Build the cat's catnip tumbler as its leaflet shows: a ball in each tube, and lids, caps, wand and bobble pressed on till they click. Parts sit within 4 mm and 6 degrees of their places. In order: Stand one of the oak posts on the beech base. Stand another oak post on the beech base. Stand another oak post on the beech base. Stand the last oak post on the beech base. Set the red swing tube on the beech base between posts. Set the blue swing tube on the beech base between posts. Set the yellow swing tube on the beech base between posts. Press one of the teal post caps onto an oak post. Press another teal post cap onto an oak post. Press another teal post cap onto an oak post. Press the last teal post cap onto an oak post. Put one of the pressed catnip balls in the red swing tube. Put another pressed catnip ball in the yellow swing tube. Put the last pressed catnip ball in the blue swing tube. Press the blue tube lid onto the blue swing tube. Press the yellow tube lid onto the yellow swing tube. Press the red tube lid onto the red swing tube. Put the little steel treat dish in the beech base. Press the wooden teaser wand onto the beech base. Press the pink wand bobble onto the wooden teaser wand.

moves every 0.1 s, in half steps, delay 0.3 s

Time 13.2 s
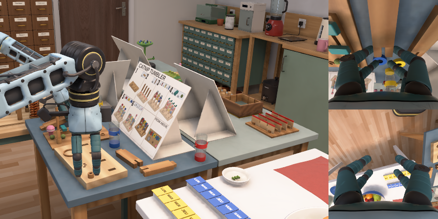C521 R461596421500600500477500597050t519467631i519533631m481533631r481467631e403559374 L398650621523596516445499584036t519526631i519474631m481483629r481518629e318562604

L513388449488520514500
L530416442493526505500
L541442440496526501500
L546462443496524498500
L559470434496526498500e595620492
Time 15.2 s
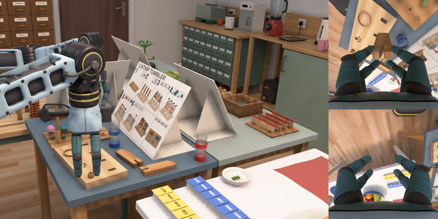C521 R461596420500600500477500597050t519467631i519533631m481533631r481467631e403560374 L443615554507599489544506590033t519524631i519475632m481484629r481516629e373585591

L554522374496540488500i500506499r500502501
L548524383498534490500t500495499i500507498m500500499r500499500
L538524405499526491500m500501500r500499500
L528524429497520492500m500501500
L516520457498512494500
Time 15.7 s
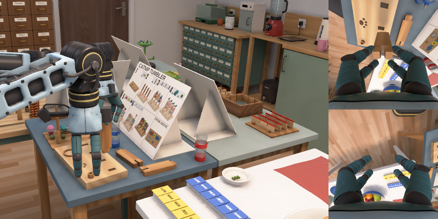C521 R461596420500600500478500597050t519467631i519533631m481533631r481467631e403560374 L456618528510598486571503570034t519525632i519475632m481481630r481519630e388585575

L507514478
L500506493
hold
hold
hold
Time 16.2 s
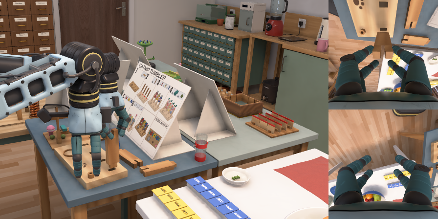C521 R461596420500600500477500597050t519467631i519533631m481533631r481467631e403560374 L462622514512598484581500559036t519525632i519473632m481482630r481518630e393585564

hold
hold
L497500502
hold
hold
L497498502
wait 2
L498498501505500504500t500494498i500512497m500502499r500498499
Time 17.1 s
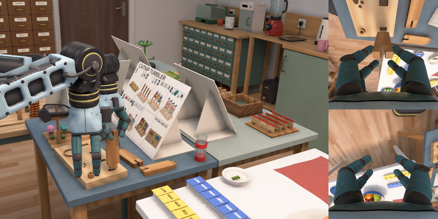C521 R461596420500600500477500597050t519467631i519533631m481533631r481467631e403560374 L462623513513598483581500559036t519525632i519473632m481482630r481518630e393586564

L498496501511500509500t500489497i500519495m500510497r500490497
L500496500515500511500t500483494i500527491m500517493r500483493
L500496500516500513500i500527490
L499500498513500508500t500482494i500528490m500511495r500489495
L499504498r500494497
L499510498m500506498
L500512497
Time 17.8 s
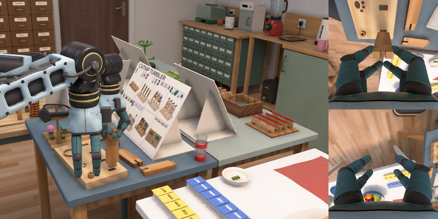C521 R461596420500600500478500597050t519467631i519533631m481533631r481467631e403560374 L463623513507599490581500559034t519524631i519474631m481494626r481506626e395583559

hold
hold
hold
hold
L494502502
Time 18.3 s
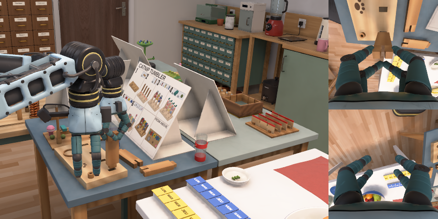C521 R461596420500600500477500597050t519467631i519533631m481533631r481467631e403560374 L463625513505600494581500559034t519524631i519474631m481494626r481506626e396583557

L493506500
L494508499
L497508500
L499508498
L499508498
L498510501
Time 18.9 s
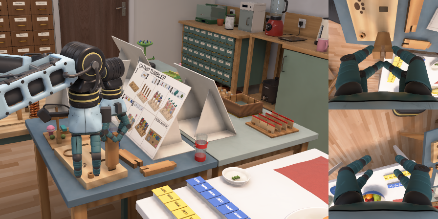C521 R461596420500600500477500597050t519467631i519533631m481533631r481467631e403560374 L463626513505600494581500559034t519524631i519474631m481494626r481506626e396583557

L496514505
L495518506
L495520503
L497514502
hold
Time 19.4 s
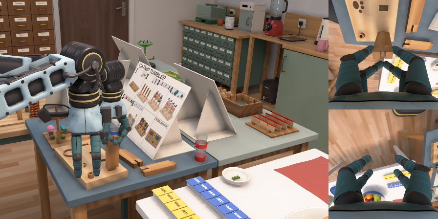C521 R461596420500600500477500597050t519467631i519533631m481533631r481467631e403560374 L463628512505600494581500559034t519524631i519474631m481494626r481506626e396584557

hold
hold
Lt500487496i500521493m500504498r500496498
Lt500496499i500507498m500501499r500499499
R498498501 L497504500t500501500i500499500m500499500r500501500
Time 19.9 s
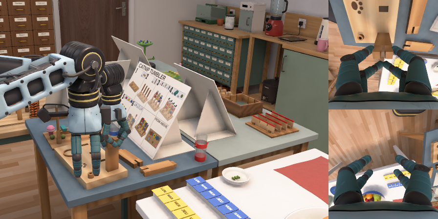C521 R461596420500600500477500597050t519467631i519533631m481533631r481467631e403560374 L463630513505600494581500559034t519524631i519474631m481494626r481506626e396585557

Lt500503500i500497500m500497500r500503500
Lt500505500i500495500m500495500r500505500
Lt500510500i500490500m500481504r500518504
L497498502i500493500m500479504r500520504
Lt500503500i500498500m500481504r500518504
Lt500499500r500511502
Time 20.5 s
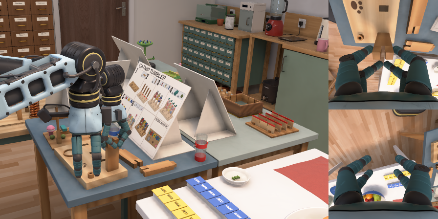C521 R461596420500600500477500597050t519467631i519533631m481533631r481467631e403560374 L463631513505600494581500559040t519528631i519471631m481492626r481509626e396586557

Lm500494501r500506501
L497494502r500504501
L497474502t500499500m500498500
L498448504i500501500
L508430514496498498500
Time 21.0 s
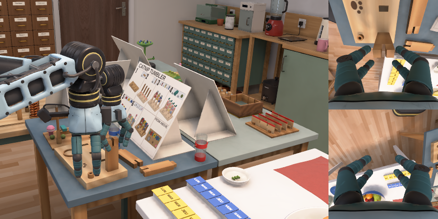C521 R461596420500600500477500597050t519467631i519533631m481533631r481467631e403560374 L463631513505600494581500559052t519534631i519466631m481470631r481529630e396586557

L520428532494498495500m500499500
L541446559490496492500
L557474582486496488500t500499500i500501500m500501500r500499500
L565516589482494485500t500495499i500508498m500508499r500492498
L560556585481494484500t500499500i500501500m500501500r500499500
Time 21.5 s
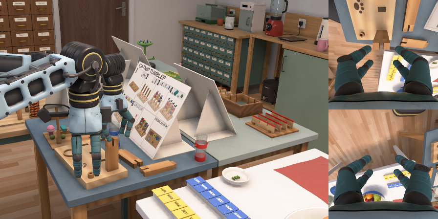C521 R461596420500600500477500597050t519467631i519533631m481533631r481467631e403560374 L464621514506599492580500560050t519533631i519467631m481468631r481532631e396581558

L547590570481494484500t500494499i500510498m500509498r500490498
L532612553481494484500t500501501i500498501m500498501r500502501
L520616535484494484500i500498500
L509608520485496486500r500505501
L504588512490496490500t500501500i500498500
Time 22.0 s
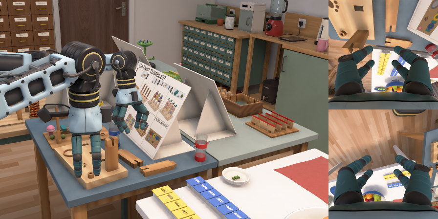C521 R461596420500600500477500597050t519467631i519533631m481533631r481467631e403560374 L477625530515597481578500562043t519530631i519471631m481472630r481528631e395582561

L499566506493498493500
L498538504497498495500
L497518502
hold
hold
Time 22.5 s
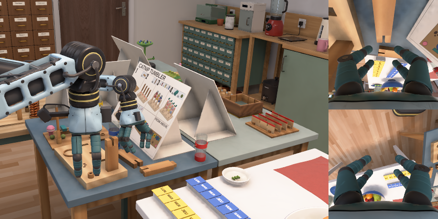C521 R461596420500600500477500597050t519467631i519533631m481533631r481467631e403560374 L480645534523593472577500564045t519531631i519470631m481470631r481530631e392593564

hold
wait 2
L494526502
L492550503
L492560503
L495550503
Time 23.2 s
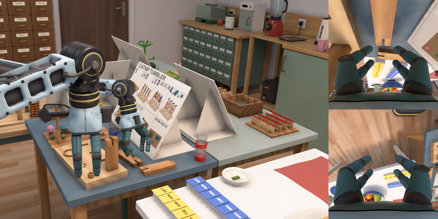C521 R461596420500600500477500597050t519467631i519533631m481533631r481467631e403560374 L480648534524593472576500565045t519531631i519470631m481470631r481530631e391594564

L496534501
hold
hold
L497500502t500495500i500505500m500506500r500495500
hold
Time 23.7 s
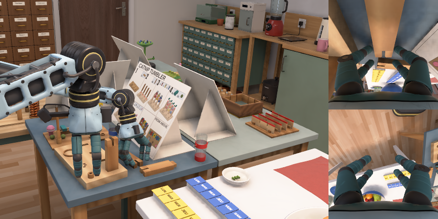C521 R461596420500600500477500597050t519467631i519533631m481533631r481467631e403560374 L480657535524593471576500565045t519531631i519470631m481470631r481530631e391598562

Lt500495500r500495500
Lt500495500i500505500m500504500r500495500
Lt500498499i500503499m500504499r500497499
Lt500495498i500508498m500508497r500493498
Lm500507498
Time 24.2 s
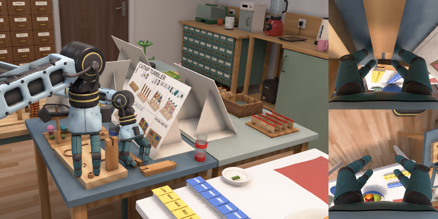C521 R461596420500600500477500597050t519467631i519533631m481533631r481467631e403560374 L480658535524593472576500565038t518527631i519473631m481475631r481526631e391598562

Lt500495499
L497494502t500497500i500506499m500501500r500499500
L491470509509500506500
L484440516518500515500
L479410522528500522500
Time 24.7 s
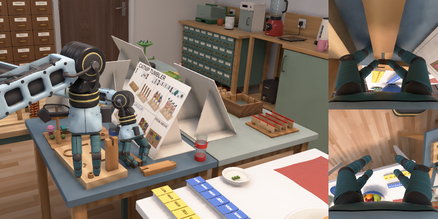C521 R461596420500600500477500597050t519467631i519533631m481533631r481467631e403560374 L480658535524593472576500565036t518526630i519474631m481483629r481519630e391598562

L474390526532500529500
L472382530536500531500
L471380528535500529500
L464392518524502520500t500495499i500507499m500501500r500499500
L455406502509504509500t500494499i500508499m500502500r500498500
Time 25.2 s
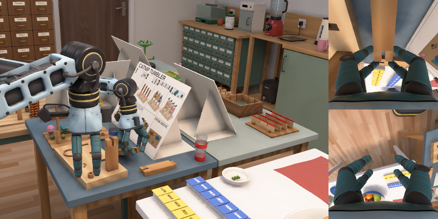C521 R461596420500600500477500597050t519467631i519533631m481533631r481467631e403560374 L477647538514598484576500565036t518526631i519474631m481483630r481520630e393590562

L433424478493506497500r500497500
L412438454483508490500t500494499e453526594
L401458440480508485500i500509498
L405476437480508485500
L426498450483506490500
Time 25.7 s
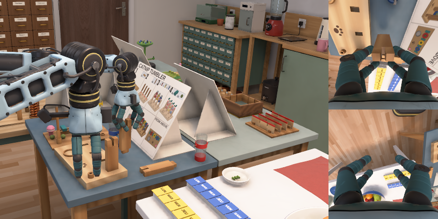C521 R461596420500600500477500597050t519467631i519533631m481533631r481467631e403560374 L469626540504600497577499563036t518526631i519474631m481484629r481518630e394580564

L448512464488504496500
L471514479492504499500
L484508492496502501500
hold
hold
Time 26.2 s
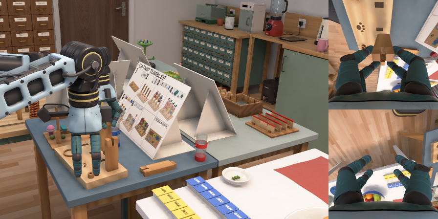C521 R461596420500600500478500597050t519467631i519533631m481533631r481467631e403560374 L453622529513598485580499560036t518525631i519474631m481484629r481517630e385588579

hold
hold
L499502498507500507500t500493498i500512497m500503499r500498499
L500506497516500513500t500488497i500519494m500510496r500491496
L501508494523500518500t500484495i500525491m500515493r500485493
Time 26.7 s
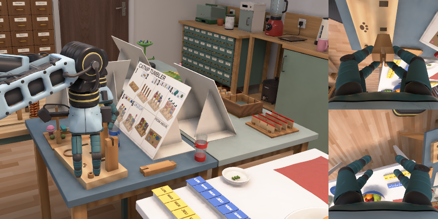C521 R461596420500600500477500597050t519467631i519533631m481533631r481467631e403560374 L452623528512598483581500559036t518525631i519474631m481484629r481517630e384589579

L501510494525500519500
L501512494t500483495i500527490m500509496r500491496
L500512497t500485496i500524492m500504499r500496499
L500514497504500502500t500487497i500522493m500502500r500498500
L500512497t500491498i500515496m500495502r500504502
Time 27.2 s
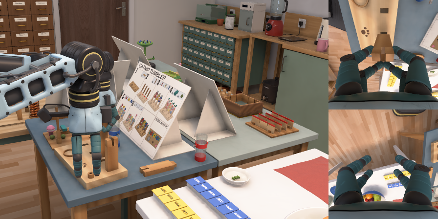C521 R461596420500600500477500597050t519467631i519533631m481533631r481467631e403560374 L452625527502600495581501559034t518525631i519474631m481495625r481507625e388587574

L499508498t500492498i500514496m500495502r500505502
hold
hold
hold
L498502501
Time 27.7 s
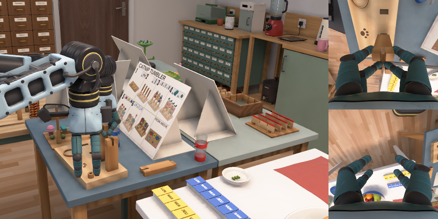C521 R461596420500600500477500597050t519467631i519533631m481533631r481467631e403560374 L453627527500600498581501559035t518525631i519474631m481491627r481510627e390586570

L500506503
L501508502
L500508500
L500508500
L499510498
L496512501
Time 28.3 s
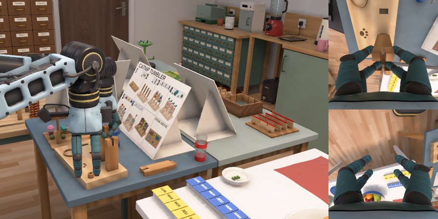C521 R461596420500600500478500597050t519467631i519533631m481533631r481467631e403560374 L453629527500600498581501559035t518525631i519474631m481490628r481512628e390587570

L493514505
L492518506
L493520505
hold
hold
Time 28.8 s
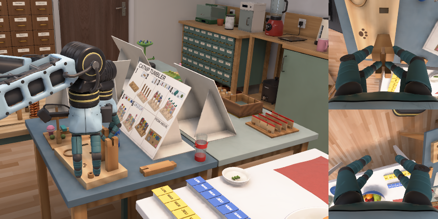C521 R461596420500600500477500597050t519467631i519533631m481533631r481467631e403560374 L453631527500600498581501559035t518525631i519474631m481490628r481512628e390588570

Lt500489498i500516496m500502500r500498500
Lt500488497i500518495m500504499r500496499
Lt500486497i500520494m500506498r500494498
Lt500485496i500523493m500507497r500493497
Lt500492498i500512497m500502499r500498499
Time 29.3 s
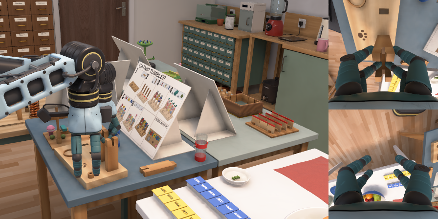C521 R461596420500600500477500597050t519467631i519533631m481533631r481467631e403560374 L452633527501600498581501559035t518525631i519475631m481490628r481511628e389589571

L497504500t500501500i500499500m500497501r500503501
Lt500503500i500498500m500495501r500505501
Lt500504500i500496500m500493501r500507501
Lt500509500i500491500m500482502r500517502
Lm500480503r500518503
Lt500503500i500497500m500483503r500516503
